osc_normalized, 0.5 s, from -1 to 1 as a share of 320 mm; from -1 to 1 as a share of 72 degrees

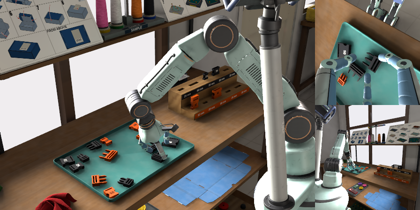R 358 210 45, 0 -42 -91, -1 91 -42, 61, tips 0 -38 147, 33 19 147, -33 19 147. Base. Camera -492 1137 879, 61 -65 -46, -73 -68 -1

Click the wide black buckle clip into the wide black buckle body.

[-0.003, 0.003, -0.067, -0.001, 0.000, 0.007, 0.29, 0.000, 0.016, 0.000, -0.015, -0.012, 0.000, 0.013, -0.010, 0.000, 0.000, 0.000, 0.000]
